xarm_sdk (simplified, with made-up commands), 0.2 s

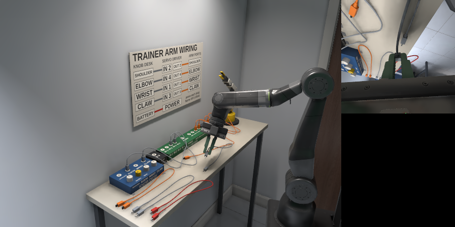R 451 30 905, 19 45 -87, -97 -3 -22, 11. Base. Camera 247 1079 1463, 32 -89 -34, -94 -33 -1
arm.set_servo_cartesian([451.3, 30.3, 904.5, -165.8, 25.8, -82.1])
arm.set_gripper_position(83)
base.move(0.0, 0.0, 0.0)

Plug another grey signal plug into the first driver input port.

arm.set_servo_cartesian([460.6, 22.9, 921.7, -162.9, 18.2, -75.6])
arm.set_gripper_position(0)
base.move(0.0, -0.1, 0.0)
